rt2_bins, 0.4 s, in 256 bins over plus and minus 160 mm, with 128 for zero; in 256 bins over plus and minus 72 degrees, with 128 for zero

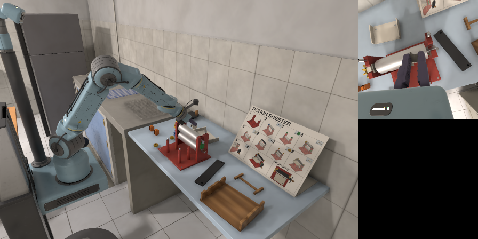R 632 -188 224, 73 -15 -67, -18 -98 3, 14. Base. Camera -29 -1004 752, 51 74 -44, 82 -57 1

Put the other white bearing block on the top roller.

0 137 109 126 128 128 137 230 128 128 128
